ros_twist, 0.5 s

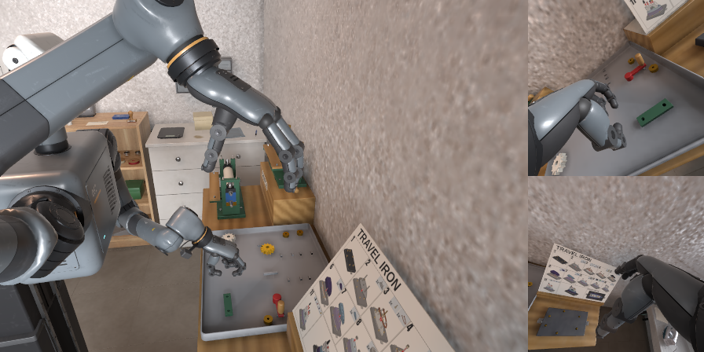R 413 -331 589, 0 0 -100, 91 -42 0, 96, tips 17 -13 122, 29 106 123, 6 107 125, -18 107 121. L 406 37 69, 3 -1 -100, -100 6 -3, 16, tips 17 -24 108, 26 -69 110, 6 -44 75, -13 -40 66. Base. Camera 340 -730 775, 20 88 -44, 97 -22 1

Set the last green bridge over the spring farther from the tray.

right_twist: {linear: {x: 0.000, y: 0.000, z: 0.000}, angular: {x: 0.00, y: 0.00, z: 0.00}}
right_gripper: {position: 0.096}
right_thumb: {thumb_x: 0.000, thumb_y: 0.000, thumb_z: 0.000}
right_index: {index_x: 0.000, index_y: 0.000, index_z: 0.000}
right_middle: {middle_x: 0.000, middle_y: 0.000, middle_z: 0.000}
right_ring: {ring_x: 0.000, ring_y: 0.000, ring_z: 0.000}
left_twist: {linear: {x: -0.018, y: -0.102, z: -0.075}, angular: {x: 0.00, y: 0.00, z: 0.33}}
left_gripper: {position: 0.016}
left_thumb: {thumb_x: 0.000, thumb_y: 0.000, thumb_z: 0.000}
left_index: {index_x: 0.000, index_y: 0.000, index_z: 0.000}
left_middle: {middle_x: 0.000, middle_y: 0.000, middle_z: 0.000}
left_ring: {ring_x: 0.000, ring_y: 0.000, ring_z: 0.000}
cmd_vel: {linear: {x: 0.000, y: 0.000}, angular: {z: 0.000}}
